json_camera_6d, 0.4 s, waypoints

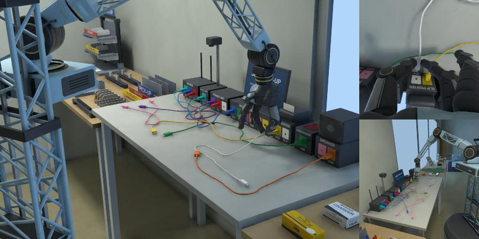R 307 34 1745, 8 93 37, -57 -26 78, 7, tips 0 -17 175, 30 95 176, 0 13 177, -30 95 176. Base. Camera 705, -4 -94 -33
{"arm": {"position": [0.307, 0.034, 1.745], "rotation": [-0.819, 0.275, -0.504, -0.567, -0.259, 0.782], "gripper": 0.007, "thumb": [0.000, -0.017, 0.175], "index": [0.030, 0.095, 0.176], "middle": [0.000, 0.013, 0.177], "ring": [-0.030, 0.095, 0.176]}, "base": [0.000, 0.000, 0.000]}

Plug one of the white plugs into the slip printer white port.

{"arm": {"position": [0.342, 0.050, 1.774], "rotation": [-0.801, 0.292, -0.523, -0.592, -0.252, 0.766], "gripper": 0.000, "thumb": [0.000, -0.002, 0.168], "index": [0.030, 0.095, 0.176], "middle": [0.000, -0.011, 0.165], "ring": [-0.030, 0.096, 0.176]}, "base": [0.000, 0.000, 0.000]}
